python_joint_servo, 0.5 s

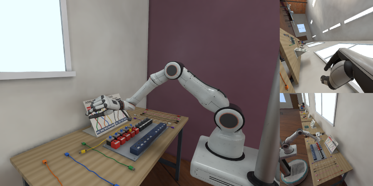R joints 1 46 88 -43 -98 40, 769 255 244, 60 69 -41, -25 64 72, 9, tips 21 45 176, 22 88 178, 9 62 106, -14 57 94, -30 55 85. Torso joints 520. Base. Camera 106 747 533, 52 -83 -19, -85 -53 2
arm.servo_j([0.025, 0.807, 1.535, -0.748, -1.719, 0.690])
arm.gripper.move(0.009)
arm.move_thumb(0.021, 0.045, 0.176)
arm.move_index(0.022, 0.088, 0.178)
arm.move_middle(0.009, 0.062, 0.106)
arm.move_ring(-0.014, 0.057, 0.094)
arm.move_little(-0.030, 0.055, 0.085)
torso.move(0.520)
base.move(0.000, 0.000, 0.000)

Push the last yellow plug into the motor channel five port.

arm.servo_j([-0.043, 1.136, 0.897, -1.240, -1.792, 0.708])
arm.move_index(0.022, 0.087, 0.178)
arm.move_ring(-0.014, 0.057, 0.093)
arm.move_little(-0.030, 0.055, 0.084)
